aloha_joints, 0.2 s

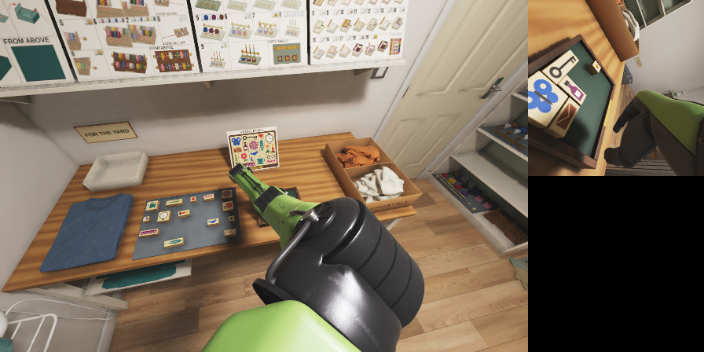R joints 32 24 36 -114 112, 362 -409 80, -32 36 -88, -79 -62 4, 17, tips 15 25 124, 15 69 126, 7 44 74, -10 40 66. Torso joints 856. Base. Head -52 49. Camera 96 -62 829, 41 -52 -75, -78 -62 0
[0.552, 0.411, 0.637, -1.994, 1.950, 0.17, 0.015, 0.025, 0.124, 0.015, 0.069, 0.126, 0.007, 0.044, 0.074, -0.010, 0.040, 0.066, 0.856, 0.000, 0.000, 0.000, -0.901, 0.851]

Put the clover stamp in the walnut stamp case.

[0.557, 0.408, 0.632, -1.991, 1.951, 0.17, 0.015, 0.024, 0.124, 0.015, 0.069, 0.126, 0.007, 0.044, 0.073, -0.010, 0.040, 0.066, 0.856, 0.012, 0.000, 0.064, -0.898, 0.851]
